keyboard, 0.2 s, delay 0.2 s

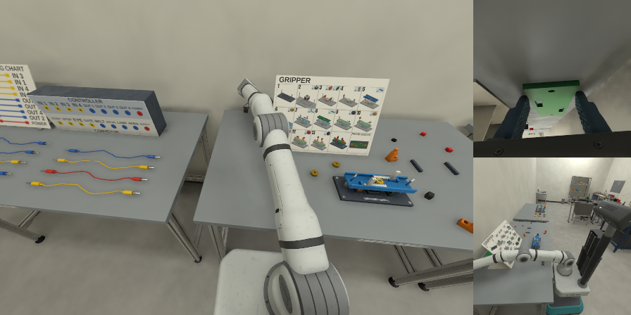R 212 508 788, 74 67 3, -3 -1 100, 56. Base. Camera 524, 0 73 68, 100 0 0

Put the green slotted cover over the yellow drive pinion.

> a3 r1 x13
